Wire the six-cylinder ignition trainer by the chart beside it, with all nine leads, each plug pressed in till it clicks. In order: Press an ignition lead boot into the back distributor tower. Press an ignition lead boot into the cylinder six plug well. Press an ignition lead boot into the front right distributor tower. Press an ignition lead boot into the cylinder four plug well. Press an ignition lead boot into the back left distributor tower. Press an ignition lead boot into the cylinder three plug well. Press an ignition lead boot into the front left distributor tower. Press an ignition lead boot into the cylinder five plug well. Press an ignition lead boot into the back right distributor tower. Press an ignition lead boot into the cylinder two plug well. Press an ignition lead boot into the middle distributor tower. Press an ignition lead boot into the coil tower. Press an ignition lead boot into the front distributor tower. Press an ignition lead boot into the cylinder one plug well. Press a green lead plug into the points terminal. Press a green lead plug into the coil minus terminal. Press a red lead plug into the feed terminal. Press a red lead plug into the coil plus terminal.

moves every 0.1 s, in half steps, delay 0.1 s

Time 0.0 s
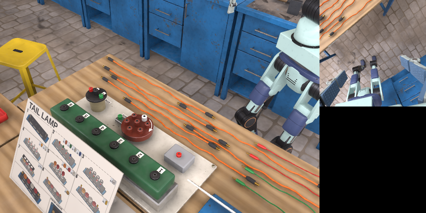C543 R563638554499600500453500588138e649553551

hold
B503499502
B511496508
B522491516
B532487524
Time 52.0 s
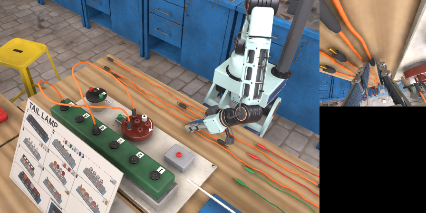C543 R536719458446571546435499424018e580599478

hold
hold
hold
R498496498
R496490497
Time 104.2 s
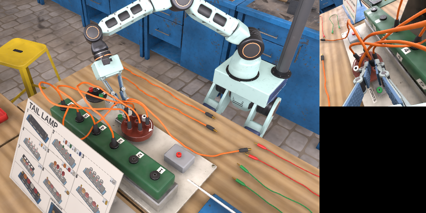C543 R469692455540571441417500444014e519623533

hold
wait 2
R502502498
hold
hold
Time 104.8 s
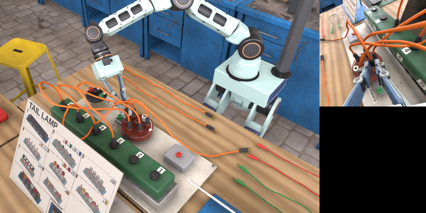C543 R470692455540571442417500443014e519623533

hold
R498514502
R497524504498500498500
R497522504
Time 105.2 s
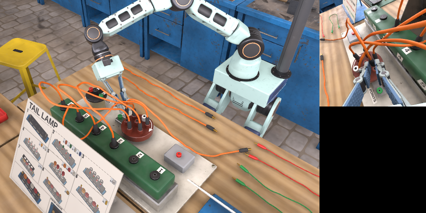C543 R470693455540571442418500443014e519623533

R500512502
R502506500
R502506500
hold
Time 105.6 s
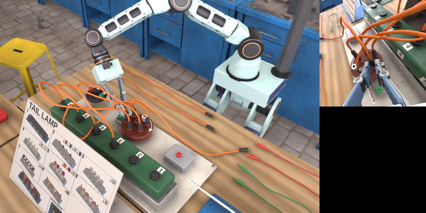C543 R469697456540570441418500443014e518625533

R500502498
R498502498
R496504499
R498506500
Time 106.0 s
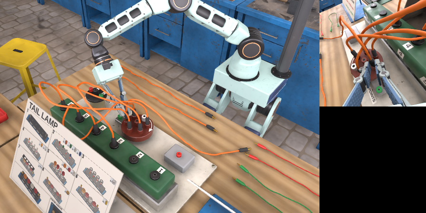C543 R469697456540570441418500443014e518626533

R500510500
hold
R500506498502500500500
hold
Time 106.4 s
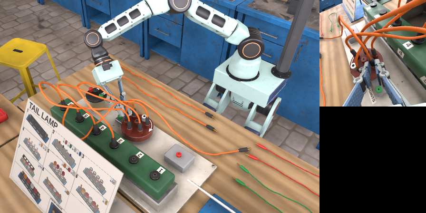C543 R469698456541570441418500443014e517626533

hold
R500514500
R500524500
R500528500
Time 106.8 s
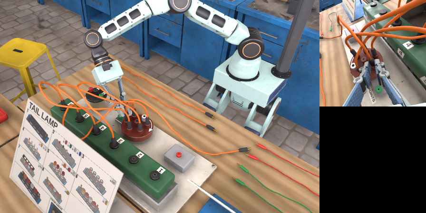C543 R469698456541570441418500443014e517626533

R500530500
R500528500
R500522500
hold
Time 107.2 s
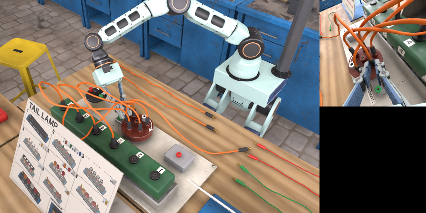C543 R469700456541569440418500443014e516628533

hold
R500510500
R500500500
R500498500
hold
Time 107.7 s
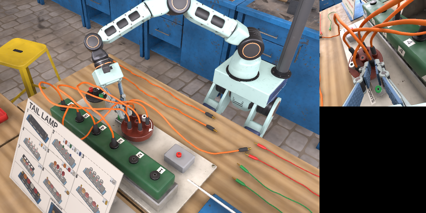C543 R469700456541570441418500443014e517628533

R500498500
hold
R500498500500500500514
R500498500500500500507
hold
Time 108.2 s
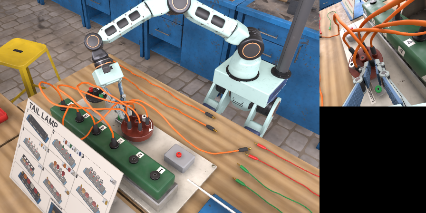C543 R469700456541570442418500443017e517627533

hold
R497498504
R489482516
R478462533502502500500
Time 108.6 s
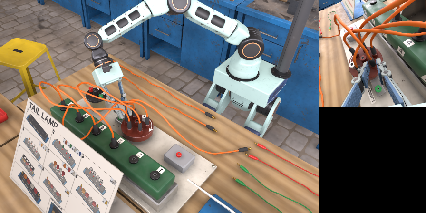C543 R469699456541570442418500443021e517627533

R466444551509514506500
R462432564518528511500
R465428571526538513500
R481436562530542514500
